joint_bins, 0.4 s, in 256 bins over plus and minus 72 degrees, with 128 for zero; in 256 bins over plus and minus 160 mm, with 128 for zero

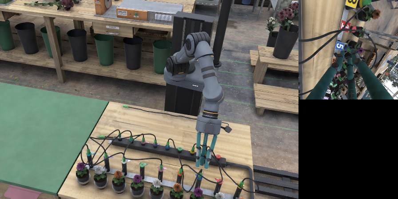R joints -1 -37 33 100 -54 26 94, 684 262 955, 57 8 -82, 28 91 29, 26. Torso joints 730. Base. Camera 1415 286 1861, -73 -27 -63, -36 93 2

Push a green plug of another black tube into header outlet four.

126 125 104 136 151 148 105 52 128 128 128 128
